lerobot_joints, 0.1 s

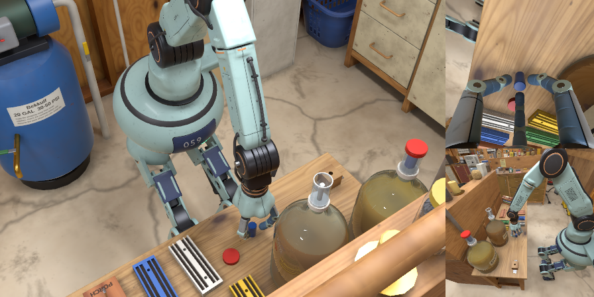R joints 8 23 116 2 30 -6, 402 -63 41, 0 -1 -100, 100 -7 0, 32, tips 0 -24 147, 21 12 146, -21 12 147. Torso joints 158. Base. Camera 939 -483 1094, -56 35 -75, 55 84 -1
{"j1.pos": 8.1, "j2.pos": 22.8, "j3.pos": 116.4, "j4.pos": 2.4, "j5.pos": 29.8, "j6.pos": -6.2, "grip.pos": 22, "thumb_x.pos": 0.0, "thumb_y.pos": -24.0, "thumb_z.pos": 146.6, "index_x.pos": 20.9, "index_y.pos": 11.9, "index_z.pos": 146.1, "middle_x.pos": -20.7, "middle_y.pos": 12.1, "middle_z.pos": 146.5, "t1.pos": 157.9, "forward.pos": 0.0, "left.pos": 0.0, "turn_left.pos": 0.0}

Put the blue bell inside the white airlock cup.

{"j1.pos": 8.1, "j2.pos": 22.8, "j3.pos": 116.3, "j4.pos": 2.4, "j5.pos": 29.7, "j6.pos": -6.2, "grip.pos": 18, "thumb_x.pos": 0.0, "thumb_y.pos": -18.0, "thumb_z.pos": 146.6, "index_x.pos": 16.9, "index_y.pos": 9.9, "index_z.pos": 147.1, "middle_x.pos": -15.7, "middle_y.pos": 9.1, "middle_z.pos": 146.5, "t1.pos": 157.9, "forward.pos": -0.1, "left.pos": 0.1, "turn_left.pos": 0.0}
